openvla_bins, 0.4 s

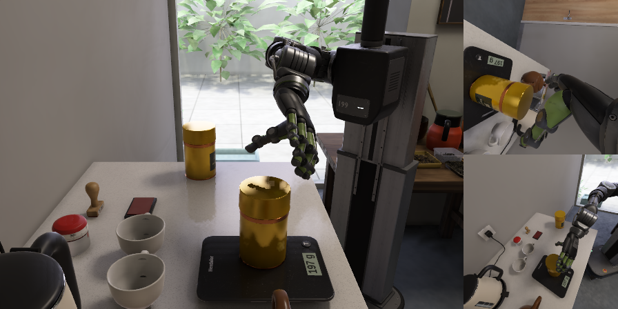R 71 11 641, -64 75 -14, 55 32 -77, 83, tips 16 -16 107, 25 115 101, 7 117 106, -12 116 101, -32 109 82. Camera 453, 0 -92 -39

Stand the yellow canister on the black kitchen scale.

137 82 158 128 128 128 255 128 128 128 128 128 128 128 128 128 128 128 128 128 128 128
